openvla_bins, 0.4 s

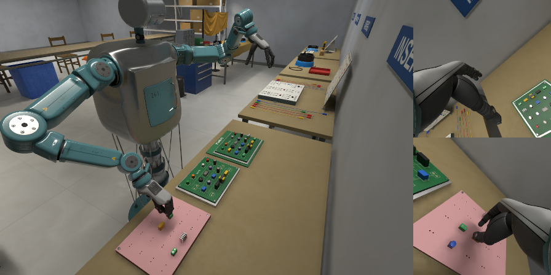R -153 269 744, 2 86 52, 87 24 -44, 8, tips 15 30 124, 15 64 125, 6 44 74. L 258 -368 1031, -1 85 53, -88 -26 40, 96, tips 15 12 123, 21 -106 124, 4 -106 125. Base. Camera 682, 1 -85 -53

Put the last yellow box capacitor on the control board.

122 156 128 128 128 128 23 128 128 128 128 128 128 128 128 128 128 128 128 128 128 128 255 128 128 128 128 128 128 128 128 128 128 128 128
